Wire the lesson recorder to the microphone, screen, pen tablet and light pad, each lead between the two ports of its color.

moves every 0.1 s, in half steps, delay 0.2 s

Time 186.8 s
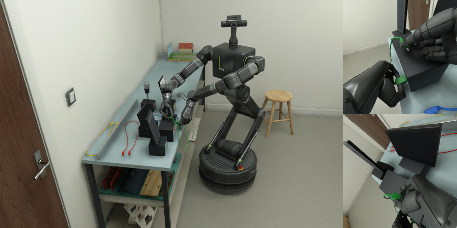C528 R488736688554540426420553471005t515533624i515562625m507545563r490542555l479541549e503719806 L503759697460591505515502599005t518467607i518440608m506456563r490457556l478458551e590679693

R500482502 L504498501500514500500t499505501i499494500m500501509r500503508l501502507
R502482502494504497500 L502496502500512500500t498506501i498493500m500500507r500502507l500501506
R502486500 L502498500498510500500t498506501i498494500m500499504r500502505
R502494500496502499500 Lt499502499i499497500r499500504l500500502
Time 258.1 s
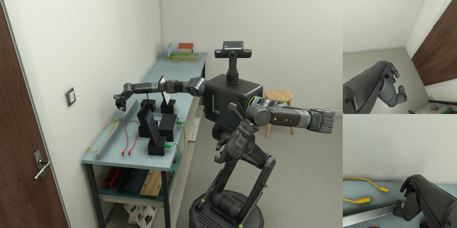C528 R395749739500600500430500572012t518528607i518566608m506544574r490541566l478539560e492699728 L536669485440570539525470592013t517473606i517433607m506456574r490459567l478461560e644651510

R487512483e483486495
R485512483
R485514483500502500500
R488508488
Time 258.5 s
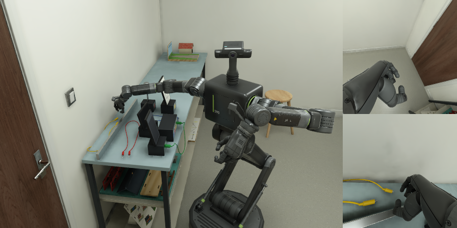C528 R393751736500600500431500572012t518528607i518566608m506544574r490541566l478539560e488697726 L536669484440570539525470592013t517473606i517433607m506456574r490459567l478461560e644651510

hold
hold
hold
hold
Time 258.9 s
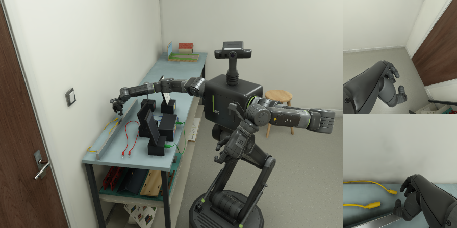C528 R391753734500600500432500573012t518528607i518566608m506544574r490541566l478539560e486695725 L536669484440570539525470592013t517473606i517433607m506456574r490459567l478461560e644651510

hold
R502498498
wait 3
R493512507
R483526515500498500500
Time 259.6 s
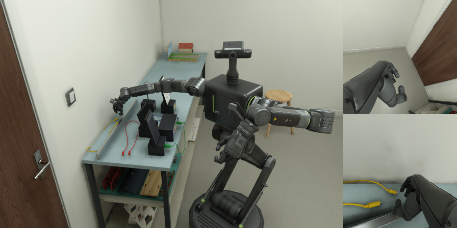C528 R391753734500600500432500573012t518528607i518566608m506544574r490541566l478539560e487696725 L536669484440570539525470592013t517473606i517433607m506456574r490459567l478461560e644651510

R478532520
R478532518
R486530511
R495528503
